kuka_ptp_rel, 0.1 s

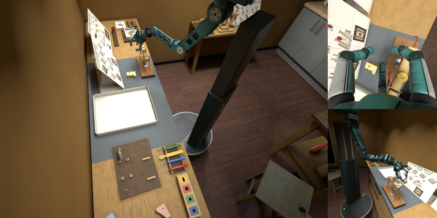R joints -4 24 75 41 -44 116, 670 103 1015, 49 9 -86, -59 -70 -41, 45, tips 0 -31 152, 27 16 152, -26 15 153. Torso joints 839. Base. Camera -311 870 1863, 36 -45 -82, -73 -68 6

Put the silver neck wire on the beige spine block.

PTP_REL {A1 -0.07, A2 -0.47, A3 1.04, A4 -0.38, A5 -0.28, A6 0.47}
GRIP(45.8)
SET_base({forward -4.6, left 0.0, turn_left 0.68})
